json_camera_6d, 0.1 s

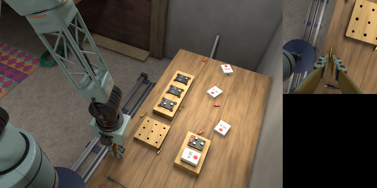R -99 236 939, 1 63 78, 94 26 -22, 9. Base. Camera 886, 0 -66 -75
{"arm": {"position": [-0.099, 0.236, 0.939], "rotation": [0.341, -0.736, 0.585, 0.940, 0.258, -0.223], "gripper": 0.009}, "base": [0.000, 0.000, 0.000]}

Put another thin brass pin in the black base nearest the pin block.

{"arm": {"position": [-0.099, 0.234, 0.937], "rotation": [0.341, -0.736, 0.585, 0.940, 0.257, -0.224], "gripper": 0.000}, "base": [0.000, 0.000, 0.000]}
